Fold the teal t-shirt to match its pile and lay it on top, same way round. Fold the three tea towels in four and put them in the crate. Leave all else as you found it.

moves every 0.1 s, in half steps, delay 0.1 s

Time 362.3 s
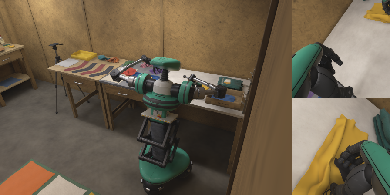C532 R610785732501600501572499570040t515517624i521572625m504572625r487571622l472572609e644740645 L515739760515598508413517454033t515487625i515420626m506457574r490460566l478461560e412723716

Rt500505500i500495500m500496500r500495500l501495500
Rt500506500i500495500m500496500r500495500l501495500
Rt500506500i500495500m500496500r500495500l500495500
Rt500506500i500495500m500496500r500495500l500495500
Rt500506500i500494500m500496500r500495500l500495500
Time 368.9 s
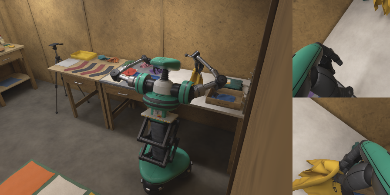C532 R611727732500600500558500581000t514536624i520551626m504552625r487548622l472549609e642718651 L515739760515598508413517454033t515487625i515420626m506457574r490460566l478461560e412723716

hold
hold
hold
hold
R504494496500494500500
R511488491501488499500
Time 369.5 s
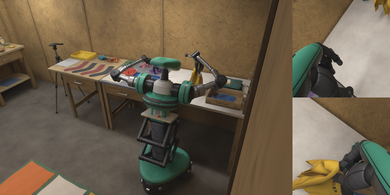C532 R611727732500600500558500581000t514536624i520551626m504552625r487548622l472549609e642718651 L515739760515598508413517454033t515487625i515420626m506457574r490460566l478461560e412723716

R520482486501480499500
R524478482501474499500
R525476480501470499500
R527476479503470497500
R530476479501470496500
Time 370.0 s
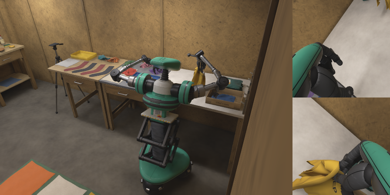C532 R616723728502600501540499592000t515537624i520551626m504552625r487548622l472549609e645720643 L516739760515598508413517454033t515487625i515420626m506457574r490460566l478461560e412723716

R530478479500472497500
R530480479500472497500
R530482479499472496500
R532484476499472496500
R530486476499472496500
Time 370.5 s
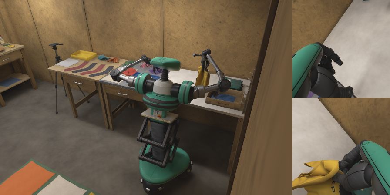C532 R624718723505600501516498599000t515537624i520551626m504552625r487548622l472549609e646721636 L516739760515598508413517454033t515487625i515420626m506457574r490460566l478461560e412723716

R531488474500472494500
R531490474500472494500
R534492474499472496500
R534496474497472494500
R534498474497472494500m501490495
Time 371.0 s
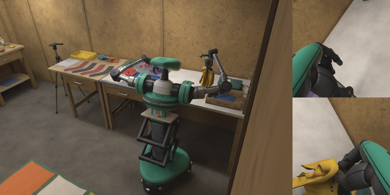C532 R632715717509600502491499600000t515537624i520551626m504552625r487548622l472549609e646722630 L515739760515598508413517454033t515487625i515420626m506457574r490460566l478461560e412723716

R532500473497472494500
R534498472496472493500
R534500472494472492500e500498486
R534500472494472492500e500496489
R535500470493470490500e500498494
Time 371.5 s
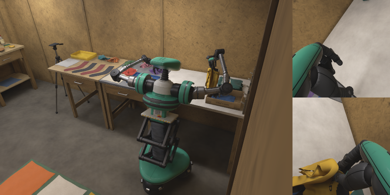C532 R641716710515599501466504594000t515537624i520551626m505552625r487548622l472549609e646722626 L515739760515598508413517454033t515487625i515420626m506457574r490460566l478461560e412723716

R535500470493470490500e499498493
R537502469493472490500
R537500469493474490500
R538504467493474490500
R540502469493474490500
